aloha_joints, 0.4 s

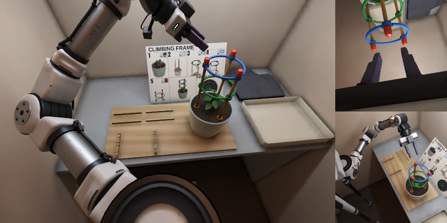R joints -50 89 54 106 -126 -80 -153, 667 -148 1241, -2 -77 -63, 100 -4 1, 38. Torso joints 677. Camera 245 -8 1462, 62 -6 -78, -10 -100 0
[-0.878, 1.559, 0.945, 1.855, -2.197, -1.390, -2.664, 0.35, 0.677]

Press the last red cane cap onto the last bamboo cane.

[-0.898, 1.601, 0.870, 1.766, -2.263, -1.487, -2.640, 0.55, 0.677]
